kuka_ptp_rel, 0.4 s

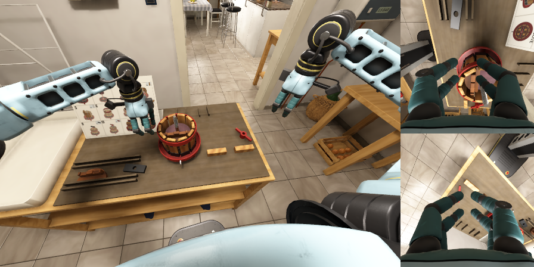R joints 109 82 -90 111 -80 107 87, 399 -381 1150, 0 0 -100, -55 84 0, 12, tips 19 -14 131, 19 14 131, -19 14 131, -19 -15 131. L joints 98 28 -93 88 -81 93 53, 495 93 1080, -4 1 -100, 99 -12 -4, 32, tips 19 24 131, 19 -24 131, -19 -24 131, -19 25 131. Torso joints 769. Base. Camera 127 -19 1462, 60 -15 -79, -25 -97 0

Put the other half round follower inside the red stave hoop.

L: PTP_REL {A1 -2.55, A2 18.88, A3 -4.69, A4 8.78, A5 -5.24, A6 -6.16, A7 -9.70}
L: GRIP(31.9)
